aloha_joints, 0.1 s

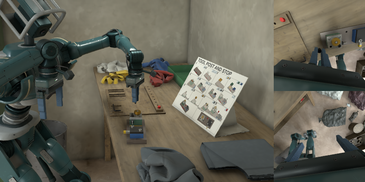R joints 135 81 -102 127 -64 111 -130, 290 -331 1059, 0 0 -100, 0 -100 0, 110. L joints 106 46 -106 106 -80 83 49, 448 197 922, 0 1 -100, -15 -99 -1, 12. Torso joints 330. Base. Camera 857 -1369 1519, -24 92 -32, 97 25 0
[1.853, 0.797, -1.850, 1.844, -1.403, 1.453, 0.858, 0.11, 2.358, 1.417, -1.775, 2.221, -1.110, 1.945, -2.261, 1.00, 0.330, 0.000, 0.000, 0.000]

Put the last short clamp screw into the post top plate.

[1.831, 0.690, -1.841, 1.830, -1.403, 1.428, 1.090, 0.00, 2.358, 1.417, -1.775, 2.222, -1.109, 1.945, -2.260, 1.00, 0.329, 0.000, 0.000, 0.000]
